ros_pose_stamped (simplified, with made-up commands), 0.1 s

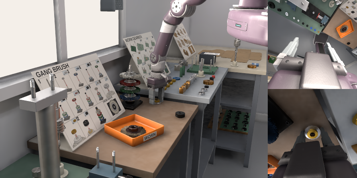R 385 -470 15, 0 0 -100, -66 -75 0, 54. L 467 318 489, 0 0 -100, 0 -100 0, 94. Base. Camera 357 935 497, 10 -95 -29, -99 -11 1
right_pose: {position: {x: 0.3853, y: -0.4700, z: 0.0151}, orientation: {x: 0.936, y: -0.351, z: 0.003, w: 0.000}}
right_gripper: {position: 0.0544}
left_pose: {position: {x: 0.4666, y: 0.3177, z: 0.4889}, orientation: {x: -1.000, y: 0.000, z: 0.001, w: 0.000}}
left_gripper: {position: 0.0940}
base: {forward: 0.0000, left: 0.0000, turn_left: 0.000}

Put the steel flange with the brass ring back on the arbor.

right_pose: {position: {x: 0.3851, y: -0.4697, z: 0.0253}, orientation: {x: 0.936, y: -0.351, z: 0.002, w: 0.000}}
right_gripper: {position: 0.0443}
left_pose: {position: {x: 0.4666, y: 0.3178, z: 0.4889}, orientation: {x: -1.000, y: 0.000, z: 0.001, w: 0.000}}
